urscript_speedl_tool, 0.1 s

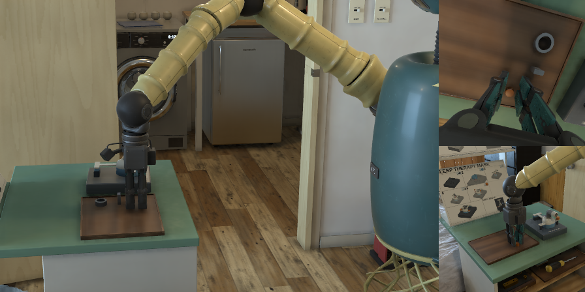R -198 652 1696, 0 100 1, -11 -1 99, 25. Camera 683, 0 29 96, 100 -1 0

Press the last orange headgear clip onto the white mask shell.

speedl(in_tool([0.000, 0.000, 0.000, 0.00, 0.00, 0.00]), a=5)
rq_move(255)
